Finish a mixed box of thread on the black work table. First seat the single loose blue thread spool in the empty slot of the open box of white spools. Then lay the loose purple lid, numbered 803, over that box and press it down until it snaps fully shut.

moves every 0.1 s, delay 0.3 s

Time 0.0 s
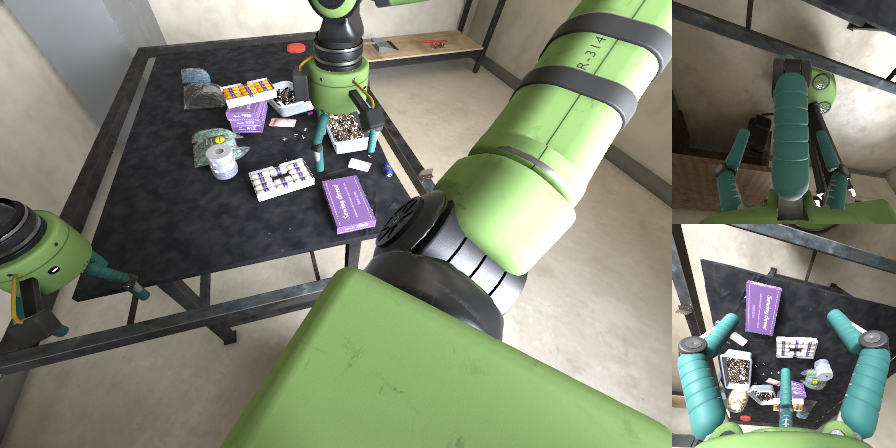C553 R500575348500600500449500414102e565509325 L416594289500600500551500586102e399546222

hold
R499500501
R496498506501499501500
R491496514503499502500e497506508
R485492525505498504500e495511514
R478488537508498507500e493517520
R473485548509498509500e491523525
R471483557510500511500e489530528
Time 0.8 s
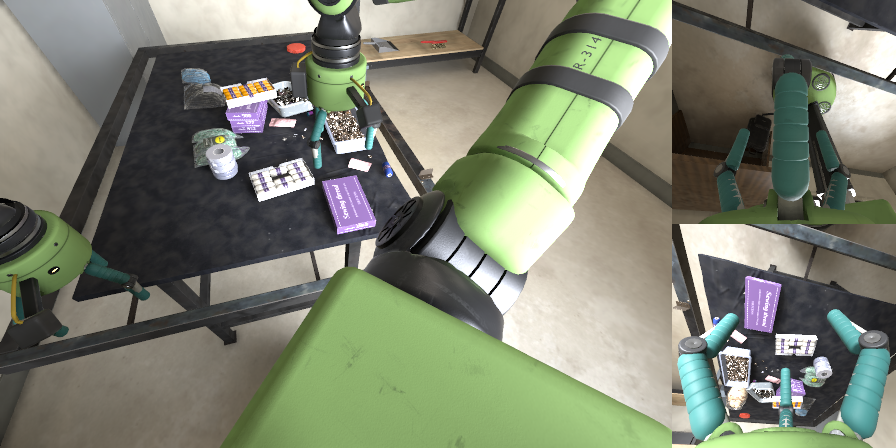C553 R498574351499600502450501414102e564509326 L416594289500600500551500586102e399546222

R472482565511502513500e487536530
R477484572510506514500e486543531
R486489578508510515500e486549530
R500498581505515514500e488555526
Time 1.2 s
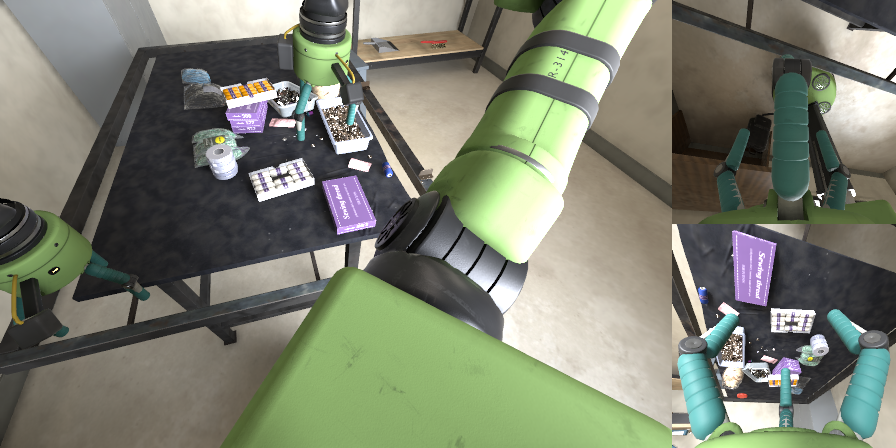C553 R488569369487598513450505413102e561519336 L416594289500600500551500586102e399546222

R515512581501520513500e488559522
R532528578497524511500e490562516
R548547570493527509500e491566511
R561564558489529506500e495565504
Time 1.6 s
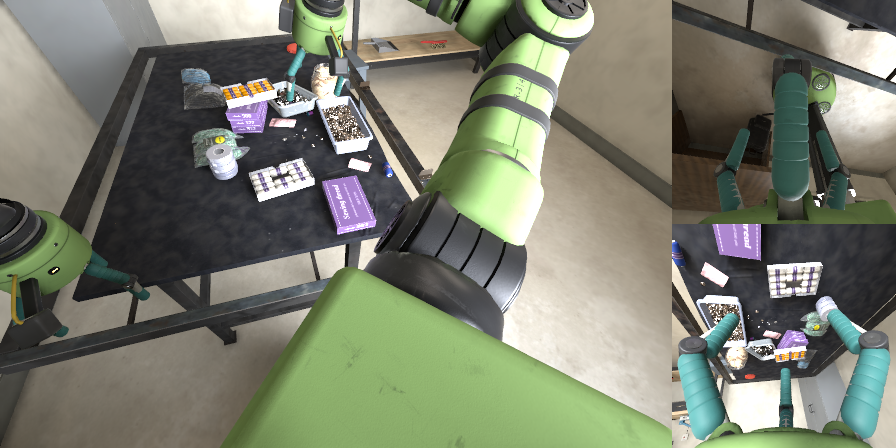C553 R486566391475595521441502419102e557531343 L416594289500600500551500586102e400546222

R570579542485529504500e495565500
R573588524482528502500e497559496
R573592507480526500500e499553492
R567589493479523498500e500544489
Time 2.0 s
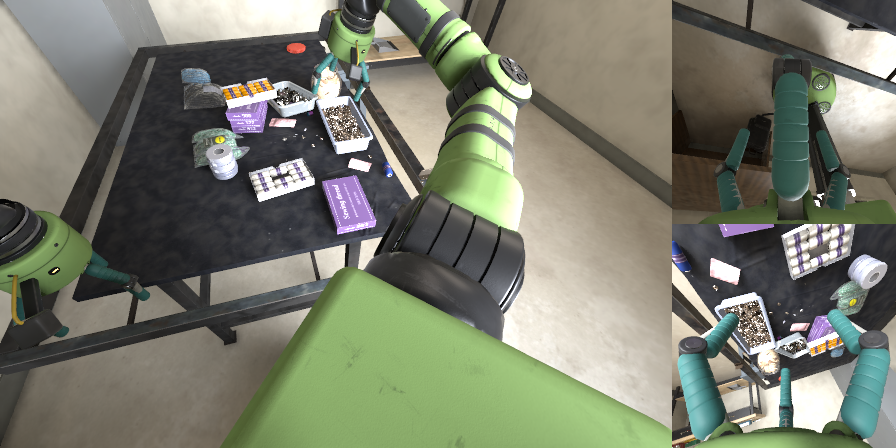C553 R503584415471594520418487444102e554556348 L416594289500600500551500586102e399546222

R559580484481520498500e502537489
R547566480484516498500e502529490
R534548481488512498500e502523491
R521530486492507498500
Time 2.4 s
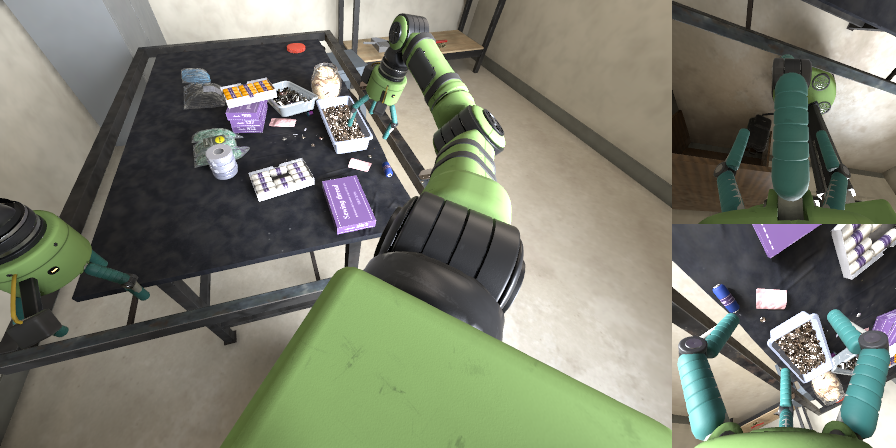C553 R523609416474596507408477469102e553568346 L416594289500600500551500586102e399546222

hold
hold
hold
hold
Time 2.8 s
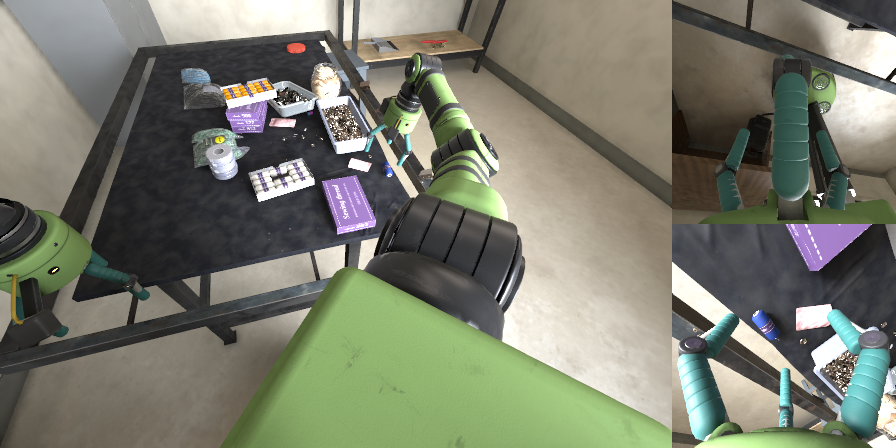C553 R534625410475597497404475485102e554577343 L416594289500600500551500586102e399546222

R500514501500500499479
R501527501
R501536500
R501533500
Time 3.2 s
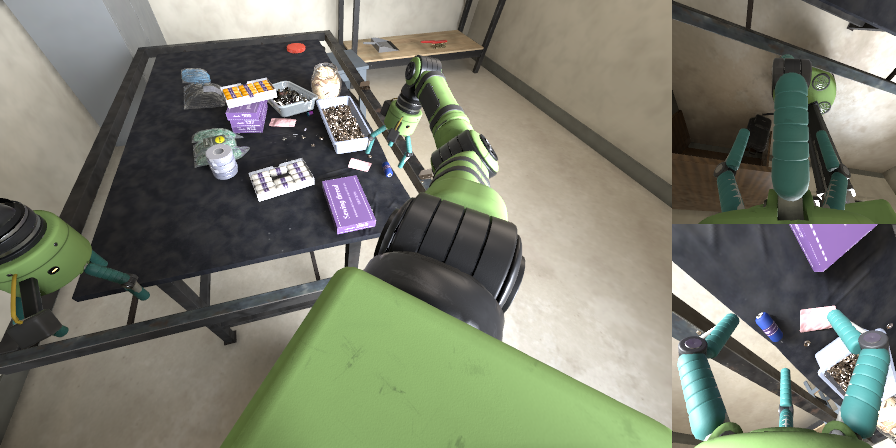C553 R535626410476597496404476485099e554577343 L416594289500600500551500586102e399546222

R500521500
hold
hold
R500501500500500500470
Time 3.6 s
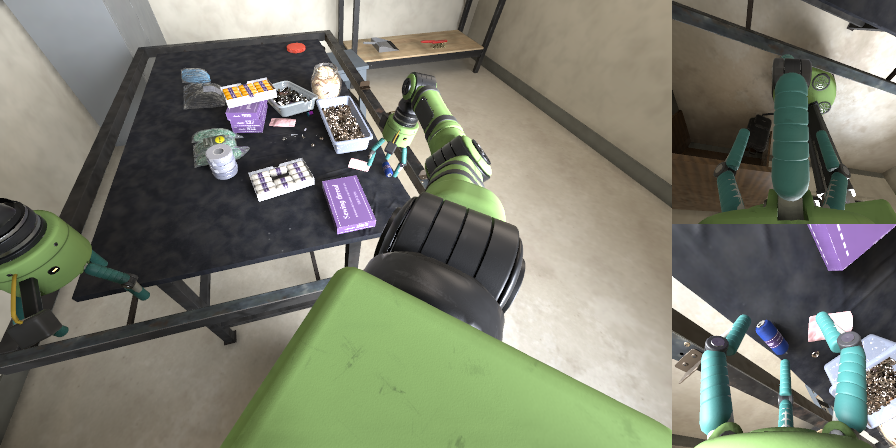C553 R535637410477597496404476485081e552581342 L416594289500600500551500586102e399546222

hold
hold
R500500500
hold
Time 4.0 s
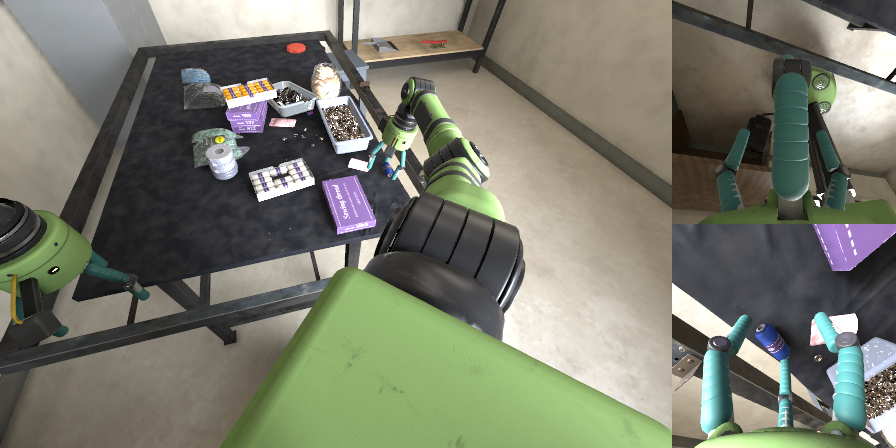C553 R535638410477597496404476485063e551581342 L416594289500600500551500586102e399546222

hold
hold
hold
hold
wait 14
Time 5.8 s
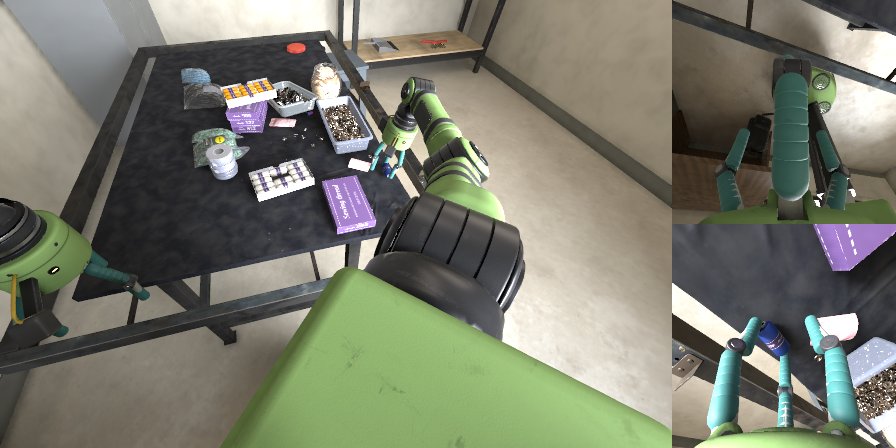C553 R535637410477597496404476485057e551581342 L416594289500600500551500586102e399546222

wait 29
R499482500501492500500
R497466500502484499500
R490459499504478498500
R482466496503475498500
R473480494503475498500
R466490494503475499500
R462496494503475499500
